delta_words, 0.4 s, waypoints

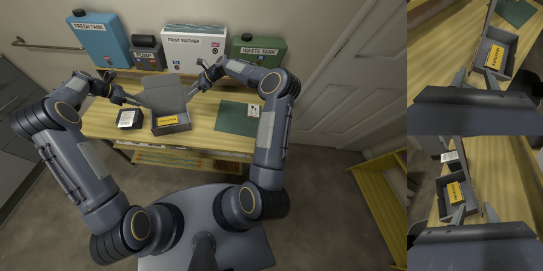R -69 502 612, -75 67 1, 4 3 100, 44. L -356 513 545, 61 74 29, 47 -4 -88, 44. Base. Camera 674, 0 84 54, 100 0 0

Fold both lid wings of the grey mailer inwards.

R down 1 tipaway 0 close 40 L right 0 tipaway 0 close 40 B500500500
